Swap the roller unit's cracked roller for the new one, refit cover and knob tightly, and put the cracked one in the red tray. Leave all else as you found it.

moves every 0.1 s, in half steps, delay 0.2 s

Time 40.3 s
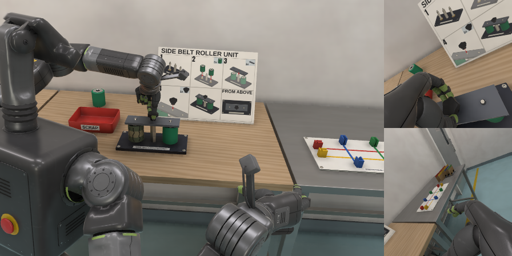C529 R546610381499542591600502501096t515488623i523606624m506606625r490540566l479539560e480651310 L473629503501600500543500410028t514475624i524432625m506432625r490458557l478459552e405579490

L500496500498418501500t500503500i500498500r500501500
L500496500500460500500t501503500i500498500m500498500
Li500498500
hold
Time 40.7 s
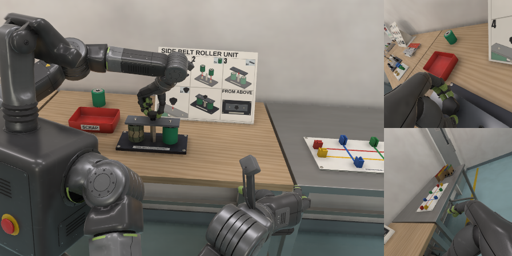C529 R546610382498542591600502501096t515488623i523606624m506606625r490540566l479539560e481651310 L473629503500600501585500447034t513478624i524430625m506429626r490459557l478459552e417577480

hold
L497500499498546501500i499501500e471498525
L498500501500590500500e437496550
L497500502500622500500i500501500e412502567
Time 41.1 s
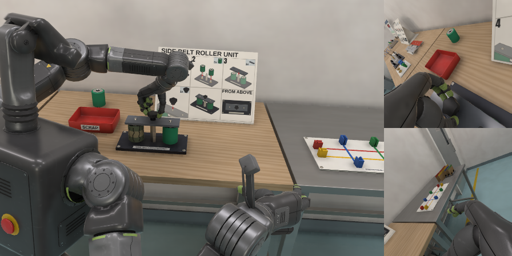C529 R546610382498542591600502501096t515488623i523606624m506606625r490540566l479539560e481651310 L473629503500600500582500442035t514479624i524429625m506429625r490459557l478459552e416577481

L498498501499626498500e408490556
L498500501500626500500m500499500r500500501l500501501
L500496500500626500500t501500500i500499500r500500502l501502503
L498500501500624500500i500498500m500498500r500501506l500502506
